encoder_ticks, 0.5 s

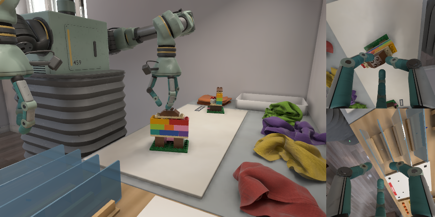R joints 130 83 -123 130 -119 113 -116, 322 -400 190, 0 0 -100, 58 -82 0, 47, tips 0 -32 147, 28 16 147, -27 16 146. L joints 102 12 -102 99 -108 94 -107, 456 -5 168, -1 0 -100, -96 -29 1, 35, tips 0 21 143, 26 -11 145, -25 -10 145. Torso joints 359. Base. Camera 758 -608 317, -45 86 -24, 89 46 0
3522,2996,651,3530,689,3329,726,47,0,-32,147,28,16,147,-27,16,146,3211,2189,885,3171,825,3123,825,35,0,21,143,26,-11,145,-25,-10,145,359,0,0,2048

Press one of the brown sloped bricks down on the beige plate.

3523,2996,652,3529,689,3331,724,47,0,-32,147,28,16,147,-27,16,147,3215,2190,895,3174,820,3133,824,35,0,26,147,21,-12,147,-22,-13,147,358,0,0,2048
